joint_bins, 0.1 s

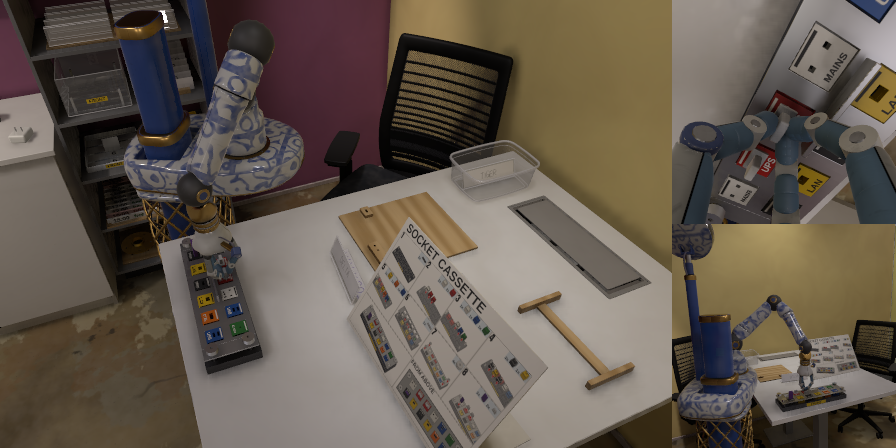R joints 55 46 -39 116 53 41 24, 98 -402 75, 7 3 -100, -90 -43 -8, 4, tips 0 -13 146, 7 6 144, -5 6 145. Torso joints 526. Base. Camera 489 -1253 962, -10 76 -64, 99 11 -2

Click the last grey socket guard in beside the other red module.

129 129 129 128 129 127 127 0 128 128 128 129 127 129 128 128 128 128 128 128 128
